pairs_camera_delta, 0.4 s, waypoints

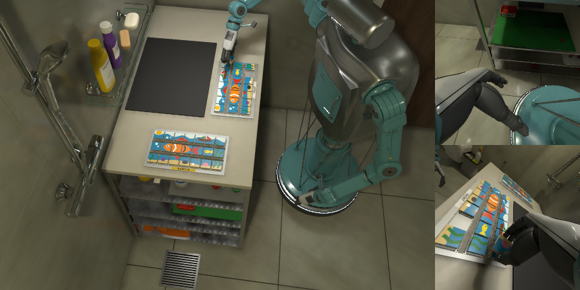R 56 -410 1874, 0 54 84, -45 75 -48, 36, tips 15 20 124, 21 71 125, 4 72 125. L 432 233 1926, 24 -11 96, 81 -52 -26, 96, tips 15 12 123, 21 -106 124, 4 -106 125. Base. Camera 2219, 0 -54 -84

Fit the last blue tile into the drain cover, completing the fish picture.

R: position x=+24 y=+12 z=-8 rotation rx=+0.1 ry=-14.7 rz=-22.9 grip=-15 thumb thumb_x=+1 thumb_y=+10 thumb_z=-2 index index_x=+0 index_y=-8 index_z=-1 middle middle_x=+0 middle_y=-2 middle_z=-1 | base forward=+0 left=+0 turn_left=+0.0
